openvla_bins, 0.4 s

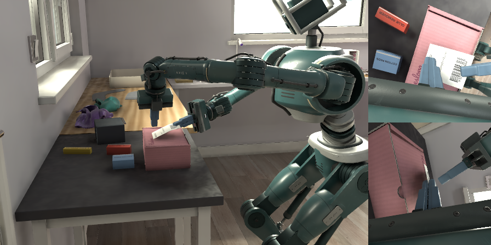R -23 9 1344, -80 34 -49, -23 -93 -28, 0. L -102 -1 1321, -7 80 59, 97 -8 23, 0. Base. Camera 480, -1 -96 -26

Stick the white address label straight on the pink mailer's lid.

128 138 131 128 128 128 1 130 154 136 128 128 128 1 128 128 128
